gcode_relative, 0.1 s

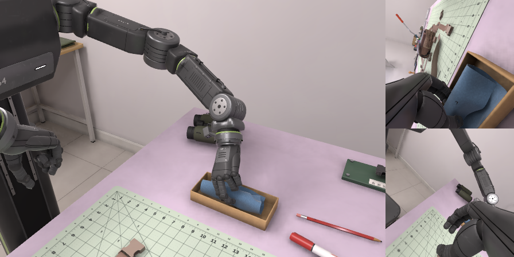R 461 -225 214, 0 0 -100, -6 100 0, 26, tips 13 20 105, 20 58 105, 6 59 105, -8 34 55, -18 32 50. L 689 74 31, 44 0 -90, 0 100 0, 22, tips 13 -20 105, 20 -54 106, 5 -55 106, -9 -36 47, -18 -35 42. Base. Camera 891 -463 560, -42 74 -52, 87 50 0

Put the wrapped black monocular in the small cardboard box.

T1 G91 G1 X0.0 Y0.0 Z0.0 A0.0 B0.0 C0.0 S26.6
T2 G91 G1 X-0.2 Y-0.6 Z-0.1 A0.0 B0.0 C0.0 S7.5
